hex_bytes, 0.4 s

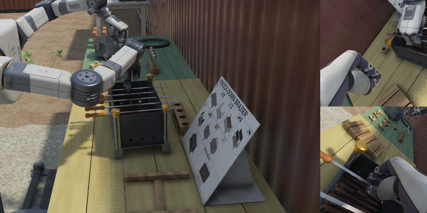R -145 573 1542, -2 100 0, -18 0 98, 3, tips 16 37 125, 24 55 126, 6 55 125, -10 42 57, -22 41 53. L -195 439 1745, 0 100 0, -95 0 31, 0, tips 14 -43 122, 23 -49 125, 4 -50 125, -10 -42 60, -21 -40 55. Base. Camera 732, -1 39 92, 100 2 0

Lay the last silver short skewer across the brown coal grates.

8008017F2800800800EC67ED76682080C8618187F9851813800800800800800800800800800800800800FFF800800800800800800800800800800800800800800800800800800
